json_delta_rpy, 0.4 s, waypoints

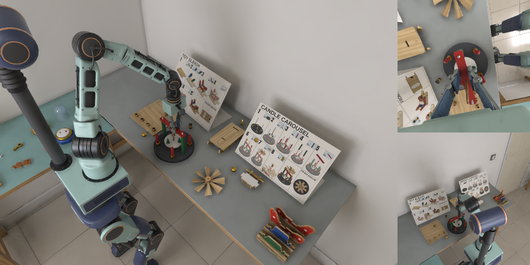R 427 -14 175, 1 0 -100, -100 -2 -1, 23. Base. Camera -142 -784 1148, 47 50 -73, 73 -68 0

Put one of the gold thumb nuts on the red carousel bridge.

{"arm": {"position": {"x": -0.1, "y": 0.1, "z": 1.1}, "grip": 0.29}, "base": {"forward": 0.0, "left": -0.1, "turn_left": 0.0}}
